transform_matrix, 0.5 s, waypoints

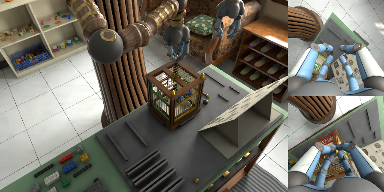R 389 92 287, 2 2 -100, 96 26 2, 7, tips 0 -12 176, 13 -1 177, -1 15 177, -14 1 176. L 458 362 341, 1 0 -100, 9 100 0, 36, tips 0 28 179, 28 0 179, 0 -28 179, -28 1 178. Base. Camera 1054 -528 973, -58 35 -73, 58 81 -7
right matrix: -0.262 0.965 0.017 0.389 0.965 0.262 0.019 0.092 0.014 0.021 -1.000 0.287; gripper: 0.007; thumb: 0.000 -0.012 0.176; index: 0.013 -0.001 0.177; middle: -0.001 0.015 0.177; ring: -0.014 0.001 0.176
left matrix: -0.996 0.086 0.006 0.458 0.086 0.996 0.001 0.362 -0.006 0.001 -1.000 0.341; gripper: 0.036; thumb: 0.000 0.028 0.179; index: 0.028 0.000 0.179; middle: 0.000 -0.028 0.179; ring: -0.028 0.001 0.178
base: 0.000 0.000 0.000

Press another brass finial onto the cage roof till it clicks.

right matrix: -0.262 0.965 0.011 0.390 0.965 0.262 0.014 0.091 0.010 0.014 -1.000 0.285; gripper: 0.000; thumb: 0.000 0.020 0.151; index: -0.033 0.000 0.134; middle: 0.000 -0.032 0.135; ring: 0.031 0.000 0.136
left matrix: -0.996 0.085 0.005 0.460 0.086 0.996 0.001 0.363 -0.005 0.001 -1.000 0.341; index: 0.028 -0.001 0.178; middle: 0.001 -0.028 0.178; ring: -0.028 0.000 0.179
